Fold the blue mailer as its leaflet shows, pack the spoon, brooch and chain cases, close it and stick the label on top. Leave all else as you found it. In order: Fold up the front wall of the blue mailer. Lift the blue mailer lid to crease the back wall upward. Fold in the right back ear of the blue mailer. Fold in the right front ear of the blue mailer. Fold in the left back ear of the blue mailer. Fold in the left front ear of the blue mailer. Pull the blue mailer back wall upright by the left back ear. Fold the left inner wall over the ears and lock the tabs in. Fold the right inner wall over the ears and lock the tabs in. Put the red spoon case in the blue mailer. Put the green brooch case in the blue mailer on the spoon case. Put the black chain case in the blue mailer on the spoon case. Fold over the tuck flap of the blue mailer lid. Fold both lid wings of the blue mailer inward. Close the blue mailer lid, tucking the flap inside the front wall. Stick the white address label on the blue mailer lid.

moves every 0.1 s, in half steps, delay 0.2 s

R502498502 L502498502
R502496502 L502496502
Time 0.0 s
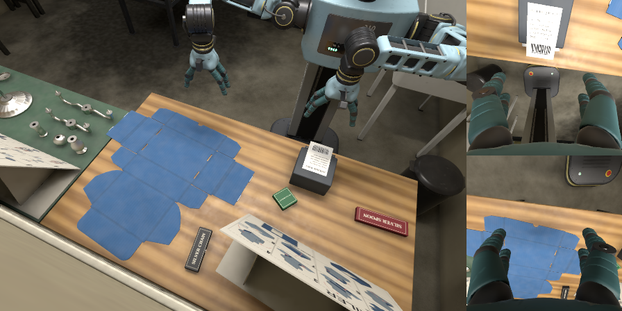C557 R484649416500600500596500472112t519434631i519566631m481566631r481434631e487604492 L579646381500600500404500527112t519566631i519434631m481434631r481566631e655601380

R502488502e500488498 L502488502e498490500
R504476502e500476500 L504476500e500478500
R504460502e500462500 L504462500e500462500
R504448502e500452498 L504450500e498452500
R502436502e500444498 L502438502e498444502
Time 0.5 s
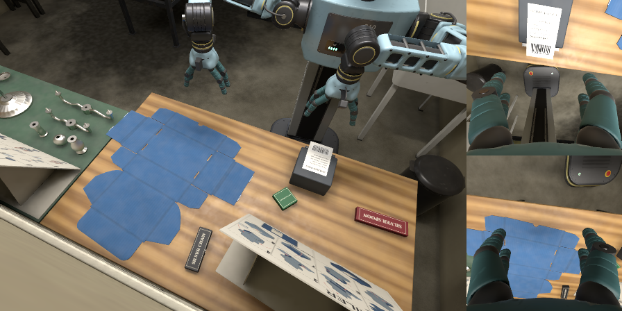C557 R484647416500600500596500472112t519434631i519566631m481566631r481434631e488602492 L579644381500600500404500527112t519566631i519434631m481434631r481566631e655600380

R502436502e500442498 L502436502e498444502
R502440502e500442498 L502440502e498446502
R504444502e500444498 L504444500e498448500
R504444502e500444500 L504444500e498446500
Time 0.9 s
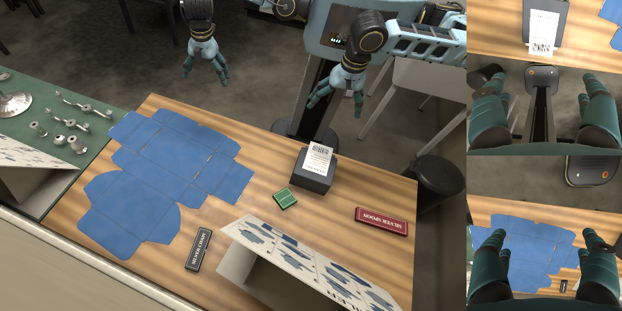C557 R484638416500600500596500472112t519434631i519566631m481566631r481434631e488594492 L579635381500600500404500527112t519566631i519434631m481434631r481566631e655591381

R504442502e500444500 L504444500e498444500
R502442502e500444498 L502442502e498444500
R502442502e500444498 L502442502e498444500
R502444502e500444498 L502444502e498446500
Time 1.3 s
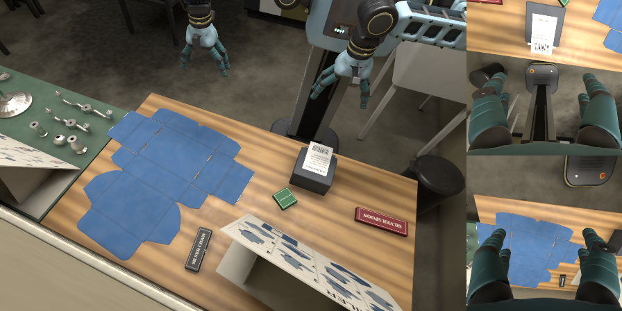C557 R484629416500600500596500472112t519434631i519566631m481566631r481434631e488585492 L579626381500600500404500527112t519566631i519434631m481434631r481566631e655582381

R504444502e500446498 L504446502e498446500
R504444502e500446498 L504446502e498448500
R504444502e500446498 L504444502e498448500
R502446502e500446500 L502446500e498448500
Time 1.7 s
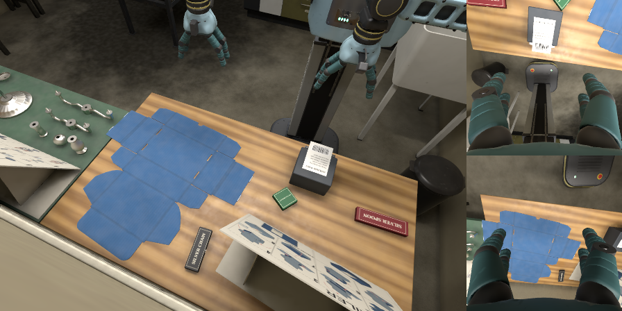C557 R484620416500600500596500472112t519434631i519566631m481566631r481434631e488576492 L579617381500600500404500527112t519566631i519434631m481434631r481566631e655573381

R502446502e500446500 L502446500e498446500
R502446502e500446500 L502446500e498446500
R504446502e500446500 L504446502e498446500
R504446502e500446500 L504446502e498448500
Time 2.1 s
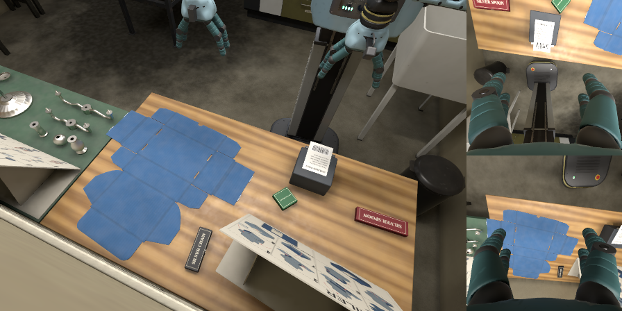C557 R484611416500600500596500472112t519434631i519566631m481566631r481434631e488567492 L579608381500600500404500527112t519566631i519434631m481434631r481566631e655564381

R504448502e500448500 L504450502e498450500
R504458502e498452500 L504458502e498454498
R502470502e498464500 L504472502e498464498
hold
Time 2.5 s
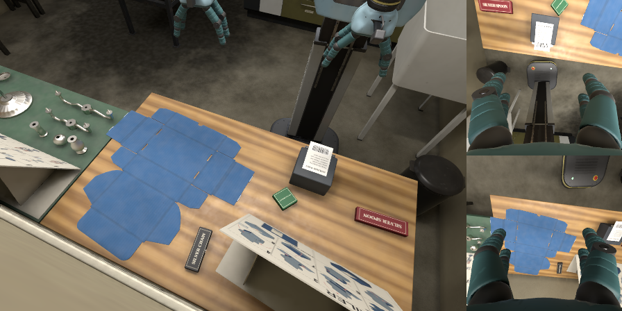C557 R484602416500600500596500472112t519434631i519566631m481566631r481434631e488558492 L579599381500600500404500527112t519566631i519434631m481434631r481566631e655555381

hold
L502496500
hold
hold
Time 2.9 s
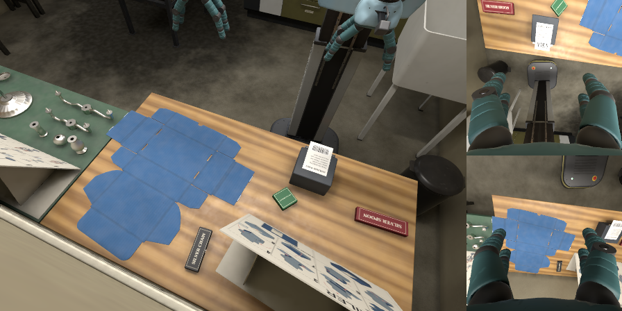C557 R484599416500600500596500472112t519434631i519566631m481566631r481434631e487554492 L579596381500600500404500527112t519566631i519434631m481434631r481566631e655551380

hold
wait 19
R502502502
R498514502498506496500
R494534497497512488500e490540497
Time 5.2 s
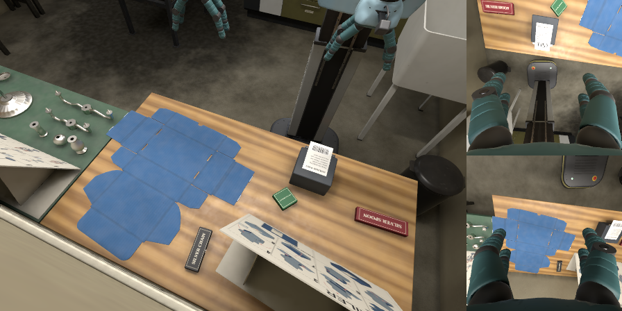C557 R484599416500600500596500472112t519434631i519566631m481566631r481434631e487554492 L579596381500600500404500527112t519566631i519434631m481434631r481566631e655551380

R491562489494520479500e485570490
R495594477495524471500e482600484 L502500502
R510626463498528466500e486620468 Le498504500
R537650444501526462500e492636447
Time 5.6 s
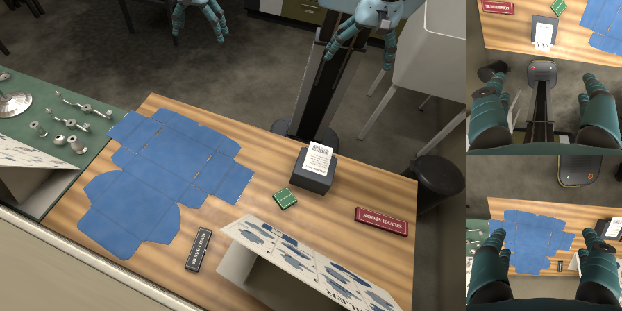C557 R483603415506600499594494467112t519434631i519566631m481566631r481434631e486559492 L579596381500600500404500527112t519566631i519434631m481434631r481566631e655551380

R572666420504520464500e503644420
R603672395508506471500e519642389
R633668377508492481500e536628365
R653654365507476495500e553602343
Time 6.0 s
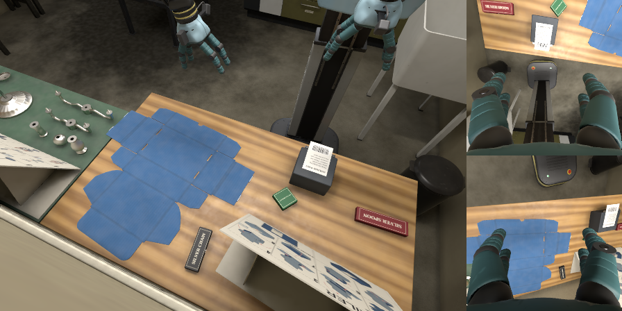C557 R487626407526596496585475454112t519434631i519566631m481566631r481434631e484579485 L578596381500600500404500527112t519566631i519434631m481434631r481566631e655551380

R659632364503464512500e566570335
R653602367497454526500e576538336
R635572379492452537500e578512348
R611544394489452541500e576492370
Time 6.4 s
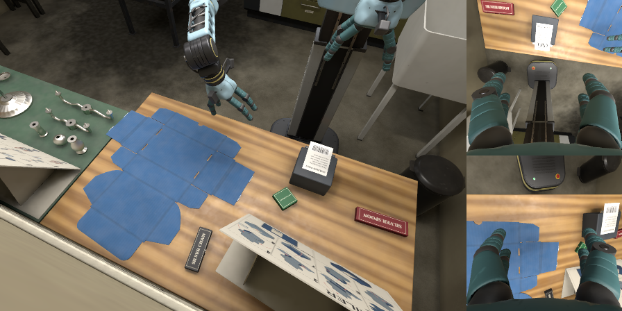C557 R509653386534594504587471460112t519434631i519566631m481566631r481434631e491598461 L579596381500600500404500527112t519566631i519434631m481434631r481566631e655551380

R585522413487460539500e569486395
R558508436488468533500e553482424
R535500460491480523500
R516498480
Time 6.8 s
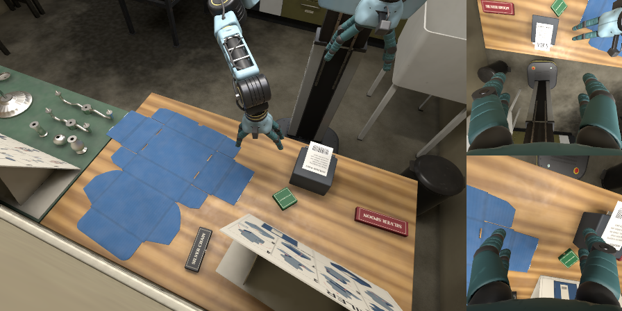C557 R528663367513599507598489485112t519434631i519566631m481566631r481434631e504599438 L579596381500600500404500527112t519566631i519434631m481434631r481566631e655551380

hold
hold
hold
hold
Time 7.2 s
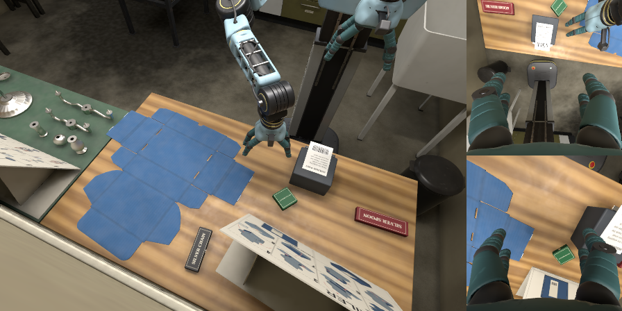C557 R532664362502600505600498494112t519434631i519566631m481566631r481434631e508597432 L579596381500600500404500527112t519566631i519434631m481434631r481566631e655551380

hold
hold
R504496504
hold
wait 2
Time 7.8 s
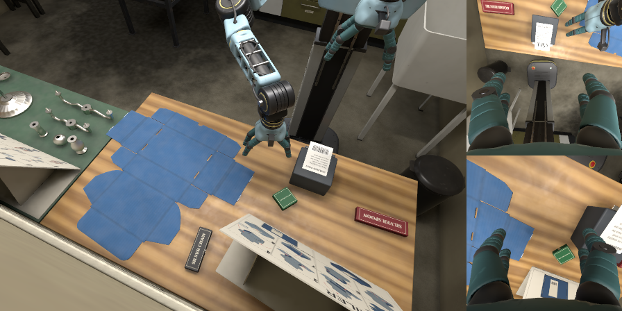C557 R532664362502600504600498494112t519434631i519566631m481566631r481434631e508597432 L579596381500600500404500527112t519566631i519434631m481434631r481566631e655551380

Rt500501500i500499500m500499500r500501500 L504502502504500504500t500499500i500501500m500501500r500499500
R504498502498498500500t500512500i500488500m500488500r500512500 L507518505518500518500t500488500i500512500m500512500r500488500
L513538510538500537500
Rt500511500i500489500m500489500r500511500 L519554512552500551500t500489500i500511500m500511500r500489500
Rt500511499i500490499m500490499r500510499 L521562513558498557500t500489500i500511500m500511500r500489500
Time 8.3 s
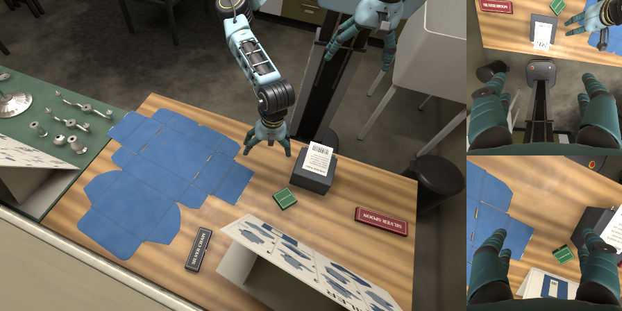C557 R532663362502600504600498494109t519438632i519563632m481563632r481437632e508597432 L579596381498600503404497527109t519562631i519437631m481437631r481563631e656552380

Rt500511497i500489499m500489499r500511499 L521566513560496557500t500489497i500511499m500511499r500489499
Rt500511492i500489494m500489494r500511494 L520568515560492557500t500489492i500511495m500511495r500489495
Rt500505500i500494500m500494500r500506500 L518570516560486557500t500485485i500512488m500512488r500488488
Rt500512498i500481500m500481500r500519500 L518572518558476555500t500485484i500516483m500516483r500484483
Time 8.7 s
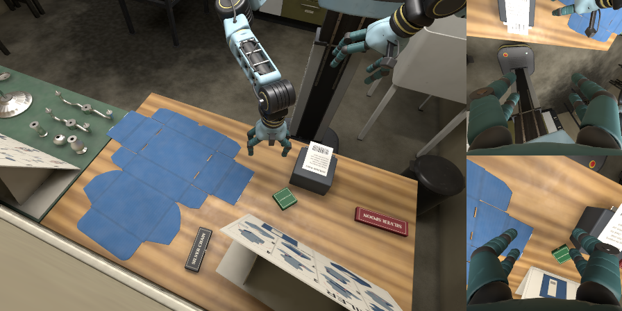C557 R532663362502600504600498495078t519454630i519548631m481548631r481452631e507597433 L581606384470590532410462521079t519546631i519452631m481452631r481548631e672569377

Rt500502499i500496499m500496499r500504499 L520574520554466551500t500488487i500514485m500514485r500486485
Rt500508497i500486497m500486497r500514497 L520576520553456545500t500496495i500510489m500510489r500490489
Rt500512496i500479493m500479493r500521493 L519576522552448538500t500498497i500503495m500503495r500496495e584578570
Rt500495498i500507495m500507495r500493495 L519576524549442532500i500502497m500502497r500498497
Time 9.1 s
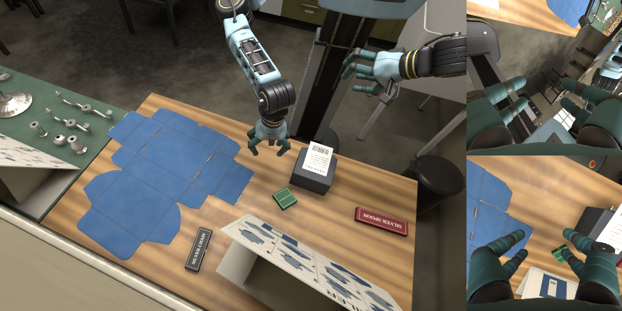C557 R532663362502600504600498495053t519465627i519534630m481534630r481466630e507597433 L583617387441561553426433493043t519528613i519469616m481469616r481531616e688588382

Rt500496500i500506500m500506500r500494500 L519576526544436523500t500498499i500502499m500502499r500498499
Rt500490500i500516500m500516500r500484500 L517576526541430515500t500494497i500509496m500509496r500492496
Rt500495499i500509498m500509498r500491498 L517576528534426504500t500498499i500503499m500503499r500497499
L515574528531424494500t500501500i500498500m500498500r500502500
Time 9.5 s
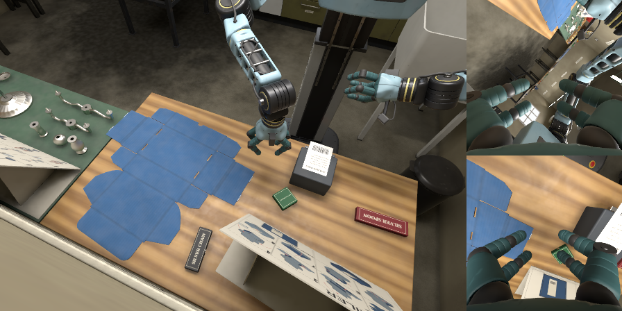C557 R532663362502600504600498495050t519465624i519531625m481531625r481469625e507597432 L585629390416532543448428453036t519526610i519474611m481474611r481526611e702600394

L511564527524432485500t500503501i500496501m500496501r500504501
L507550525518440482500e495438457
L506542519515444480500e469422426
L510550515512440469500e444426413
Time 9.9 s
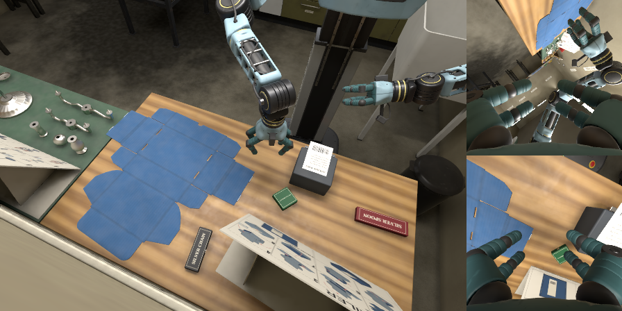C557 R532663362502600504600498495063t519460624i519539624m481539624r481461624e507597432 L587641394405529511473440424033t519525610i519476610m481476610r481525610e711602403

L516562516511438455500
L518570520507440442500
L517572524506444432500
L513568526503452426500
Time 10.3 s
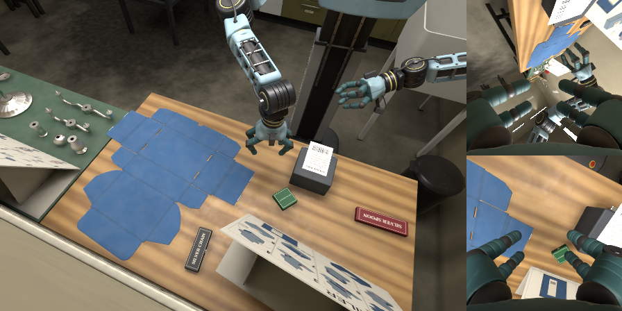C557 R532663362502600504600498495064t519460623i519540624m481540624r481460624e507597432 L588649396410541483494449414035t519525610i519475610m481475610r481526610e704592391

L509562525501458424500
L507558523499462421500
L505556525501466420500
L503554525501466420500
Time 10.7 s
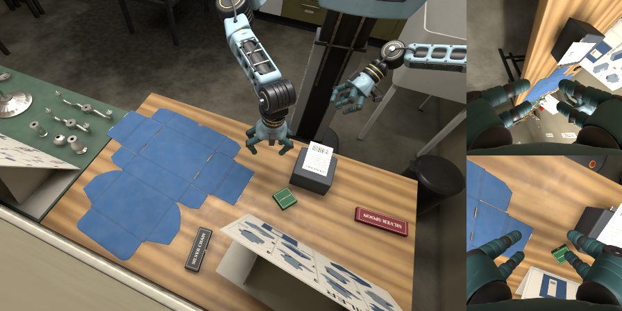C557 R532663362502600504600498495064t519460623i519540623m481540623r481460624e507597432 L591661399440570461501452412035t519526610i519475610m481475610r481526610e683593382

L499548524503468426500
L498532520502478448500
L498514514501488472500
hold
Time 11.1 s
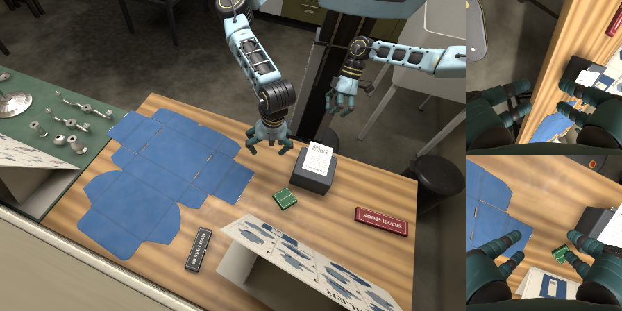C557 R532663362502600504600498495064t519460623i519540623m481540623r481460624e507597432 L593671401484587453496452412035t519526610i519475610m481475610r481526610e659600383

hold
hold
hold
hold
